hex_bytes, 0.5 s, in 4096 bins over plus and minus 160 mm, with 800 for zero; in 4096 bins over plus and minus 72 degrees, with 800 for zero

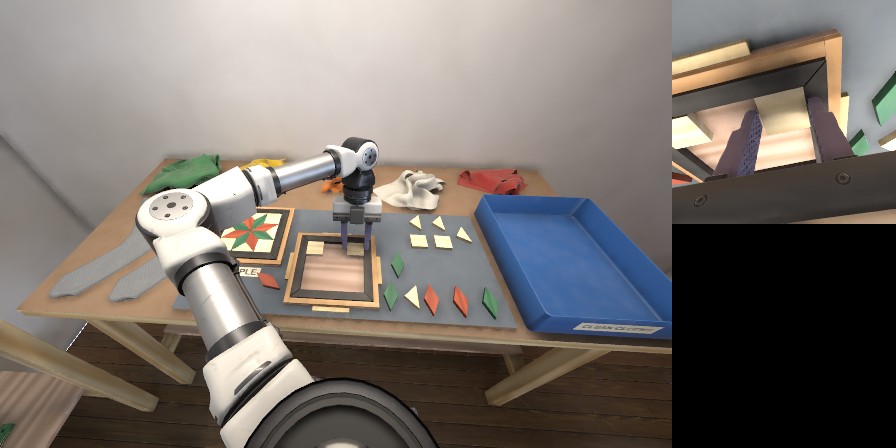R 49 501 431, 0 95 -32, 100 -2 -6, 43. Base. Camera 546, 0 71 71, 100 0 0

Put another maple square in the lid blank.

7E28697428008008008C0800800800
